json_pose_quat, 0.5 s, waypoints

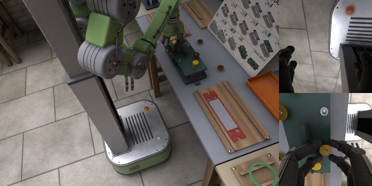R 317 -16 889, 0 0 -100, -100 1 0, 13, tips 18 -15 147, 18 15 146, -18 14 147, -18 -15 147. L 66 215 525, -24 12 -96, -2 -99 -12, 126, tips 18 74 147, 18 -74 147, -18 -74 147, -18 74 147. Base. Camera 22 -769 1601, 7 62 -78, 94 -30 -15
{"right": {"position": [0.317, -0.016, 0.889], "rotation": [0.000, -0.703, 0.711, 0.000], "gripper": 0.013, "thumb": [0.018, -0.015, 0.147], "index": [0.018, 0.015, 0.146], "middle": [-0.018, 0.014, 0.147], "ring": [-0.018, -0.015, 0.147]}, "left": {"position": [0.066, 0.215, 0.525], "rotation": [0.063, -0.990, 0.000, 0.123], "gripper": 0.126, "thumb": [0.018, 0.074, 0.147], "index": [0.018, -0.074, 0.147], "middle": [-0.018, -0.074, 0.147], "ring": [-0.018, 0.074, 0.147]}, "base": [0.000, 0.000, 0.000]}

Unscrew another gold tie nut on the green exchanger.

{"right": {"rotation": [0.000, -0.190, 0.982, 0.000], "thumb": [0.019, -0.015, 0.147], "index": [0.018, 0.015, 0.147], "ring": [-0.018, -0.016, 0.147]}, "left": {"position": [0.066, 0.215, 0.526]}}
